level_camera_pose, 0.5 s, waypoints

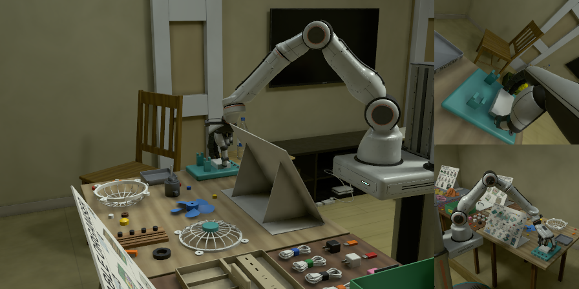R 4 570 1885, 5 100 4, -39 -2 92, 75, tips 22 19 177, 34 114 178, 9 115 178, -15 61 79, -31 60 72. Base. Camera 631, 0 26 97, 100 1 0
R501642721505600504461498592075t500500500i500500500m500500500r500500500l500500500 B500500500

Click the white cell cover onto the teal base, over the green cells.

R501642721506600504461498592077t500498500i500502500m500502500l501500500
